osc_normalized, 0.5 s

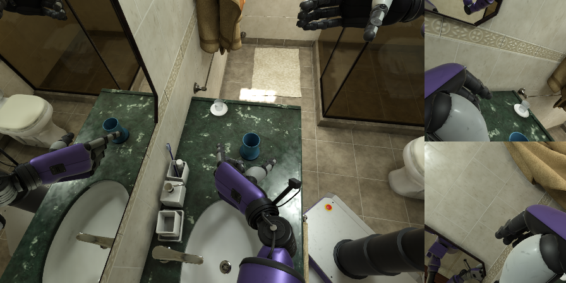R 669 -4 538, -12 99 0, 99 12 -3, 168, tips 26 -18 216, 37 182 218, 7 183 219, -22 184 213, -49 181 180. L 615 346 202, 48 -69 -54, -82 -58 0, 121, tips 26 18 216, 26 -182 218, 10 -76 130, -17 -70 116, -37 -68 104. Camera 347 611 950, 44 -23 -87, -57 -82 -7

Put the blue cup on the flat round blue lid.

[0.000, 0.000, 0.000, 0.000, 0.000, 0.000, -1.00, 0.000, 0.000, 0.000, 0.000, 0.000, 0.000, 0.000, 0.000, 0.000, 0.000, 0.000, 0.000, 0.000, 0.000, 0.000, -0.007, 0.010, -0.001, 0.000, 0.000, 0.000, -0.45, 0.000, 0.000, 0.000, 0.000, 0.000, 0.000, 0.000, 0.000, 0.000, 0.000, 0.000, 0.000, 0.000, 0.000, 0.000]
